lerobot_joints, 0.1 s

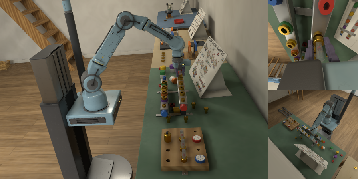R joints -21 33 -14 96 -7 62 -122, 577 104 960, -1 0 -100, 95 31 -1, 26. Torso joints 488. Base. Camera 538 -1337 1591, -15 89 -44, 99 11 -11
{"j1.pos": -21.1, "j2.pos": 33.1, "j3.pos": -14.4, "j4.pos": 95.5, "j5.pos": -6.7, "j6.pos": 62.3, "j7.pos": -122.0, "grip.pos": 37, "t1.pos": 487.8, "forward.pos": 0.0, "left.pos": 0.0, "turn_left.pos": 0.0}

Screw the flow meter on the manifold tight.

{"j1.pos": -22.2, "j2.pos": 33.1, "j3.pos": -15.8, "j4.pos": 95.8, "j5.pos": -5.7, "j6.pos": 62.3, "j7.pos": -117.2, "grip.pos": 0, "t1.pos": 487.9, "forward.pos": 0.0, "left.pos": 0.0, "turn_left.pos": 0.0}
